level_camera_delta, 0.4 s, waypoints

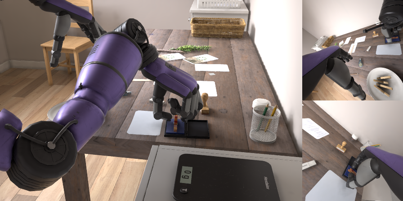R 78 529 950, -1 100 0, 100 1 -9, 11, tips 30 56 196, 30 110 198, 11 76 130, -18 70 116, -37 68 104. L -274 355 1147, 0 100 0, -82 0 -57, 168, tips 26 19 216, 37 -183 218, 7 -183 219, -22 -184 213, -49 -181 180. Camera 551, -1 43 90, 100 1 0

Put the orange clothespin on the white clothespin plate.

R499500500500500500494t500505500i501494500m500500500r500500500l501500500 L500500500
